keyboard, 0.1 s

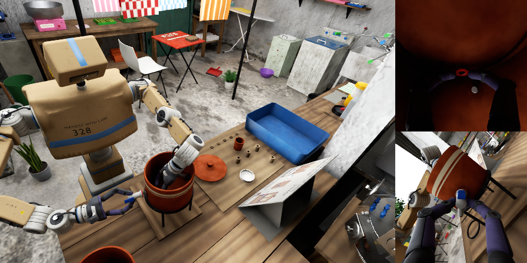R -192 727 440, 91 -7 41, 27 84 -47, 14, tips 0 -15 145, 0 15 146. L -108 753 498, -50 86 -7, 14 0 -99, 20, tips 0 20 130, 0 -17 131. Base. Camera 907, 6 65 76, 100 -9 0

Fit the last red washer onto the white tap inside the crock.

R> x14 L> a1 r8 x15
